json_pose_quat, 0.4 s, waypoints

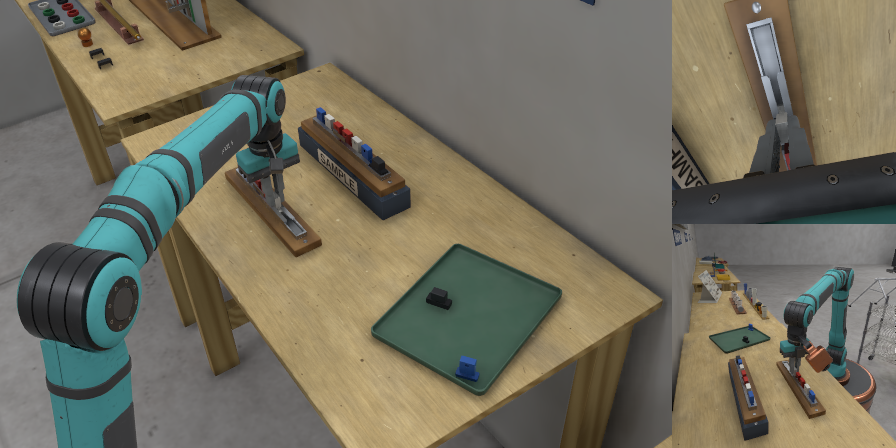R 732 290 935, 0 0 -100, -96 29 0, 11. Base. Camera -2 -618 1827, 54 54 -64, 66 -75 -8
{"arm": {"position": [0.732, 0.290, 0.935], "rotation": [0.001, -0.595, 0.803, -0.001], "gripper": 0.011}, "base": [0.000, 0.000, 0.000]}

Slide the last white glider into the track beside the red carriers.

{"arm": {"gripper": 0.032}}
